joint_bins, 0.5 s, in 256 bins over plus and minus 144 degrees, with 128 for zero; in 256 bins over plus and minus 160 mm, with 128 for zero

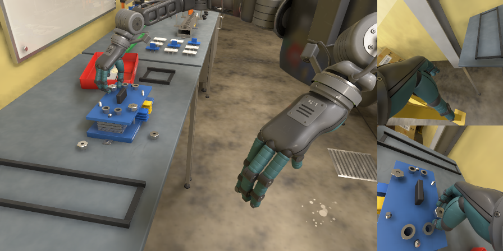R joints 92 86 -101 105 88 -45 2, 525 -436 86, -1 1 -100, 95 31 0, 34, tips 15 23 124, 24 71 125, 6 72 125, -10 40 66. L joints 59 57 -40 126 58 -97 52, 496 235 229, 0 0 -100, -100 0 0, 96, tips 15 12 123, 21 -106 124, 4 -106 125, -12 -107 122. Torso joints 263. Base. Camera 792 433 533, -46 -69 -56, -85 53 5

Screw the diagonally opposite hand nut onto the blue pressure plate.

130 119 126 110 160 112 72 90 128 128 128 128 128 128 128 128 128 128 128 128 128 128 128 128 128 128 128 255 128 128 128 128 128 128 128 128 128 128 128 128 128 128 128 128
